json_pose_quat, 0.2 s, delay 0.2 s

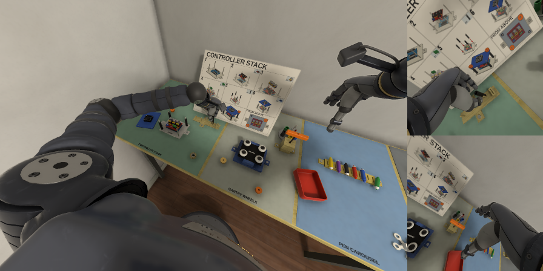R 524 -158 1093, 0 0 -100, 100 0 0, 96, tips 15 -12 123, 21 106 124, 4 106 125, -13 107 122, -28 104 102. L 564 208 875, 0 0 -100, -99 16 0, 11, tips 15 -28 125, 15 -65 126, 6 -44 74, -10 -40 66, -22 -39 59. Head 27 53. Camera 116 33 1361, 53 27 -80, 45 -89 0
{"right": {"position": [0.524, -0.158, 1.093], "rotation": [0.000, -0.707, -0.707, 0.000], "gripper": 0.096, "thumb": [0.015, -0.012, 0.123], "index": [0.021, 0.106, 0.124], "middle": [0.004, 0.106, 0.125], "ring": [-0.013, 0.107, 0.122], "little": [-0.028, 0.104, 0.102]}, "left": {"position": [0.564, 0.208, 0.875], "rotation": [0.002, -0.647, 0.762, 0.000], "gripper": 0.011, "thumb": [0.015, -0.028, 0.125], "index": [0.015, -0.065, 0.126], "middle": [0.006, -0.044, 0.074], "ring": [-0.010, -0.040, 0.066], "little": [-0.022, -0.039, 0.059]}, "head": [0.471, 0.931]}

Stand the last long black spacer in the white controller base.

{"left": {"gripper": 0.000, "thumb": [0.015, -0.038, 0.125], "index": [0.016, -0.053, 0.126], "ring": [-0.010, -0.040, 0.065], "little": [-0.021, -0.039, 0.058]}}
